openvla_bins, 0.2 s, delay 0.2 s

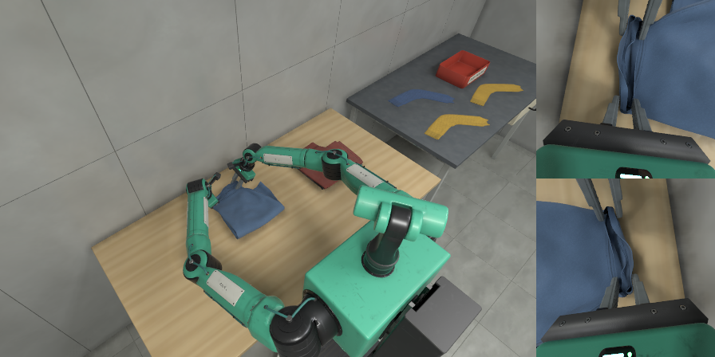R -153 27 1630, -42 66 63, -64 -70 31, 24. L -248 100 1573, 16 28 95, 64 70 -31, 24. Base. Camera 1287, -1 -65 -76

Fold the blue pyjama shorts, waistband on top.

122 122 132 132 125 131 56 123 123 132 131 125 129 54 128 128 128
